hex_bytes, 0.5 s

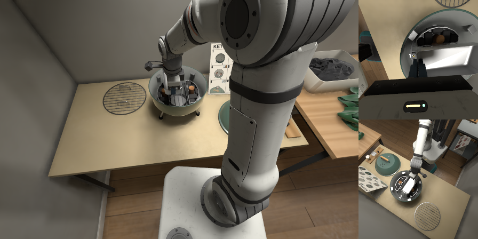R -27 504 482, -1 100 8, -12 -8 99, 2. Camera 1490, 0 84 55, 100 0 0

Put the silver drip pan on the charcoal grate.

6998439DD800800800FF7
